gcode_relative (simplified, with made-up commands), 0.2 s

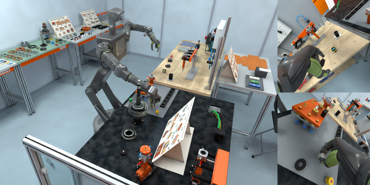R 563 -336 889, -1 -1 -100, -2 100 -1, 13, tips 15 29 125, 23 58 125, 6 56 126, -10 40 66, -22 39 60. L 317 397 1067, 0 0 -100, -99 17 0, 34, tips 15 -13 124, 15 -80 125, 6 -43 74, -10 -40 66, -21 -39 60. Base. Camera 940 -1587 1834, -31 78 -54, 92 39 3

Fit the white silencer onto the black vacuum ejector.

T1 G91 G1 X0.0 Y0.0 Z0.0 A0.0 B0.0 C0.0 S0.0
T1 M100 (thumb) 0.5 8.7 -2.4
T1 M100 (index) -0.7 -4.9 -0.7
T1 M100 (middle) 0.0 0.0 -1.1
T1 M100 (ring) 0.8 0.0 -2.1
T1 M100 (little) 0.6 0.6 -1.4
T2 G91 G1 X0.0 Y0.0 Z0.0 A0.0 B0.0 C0.0 S33.8
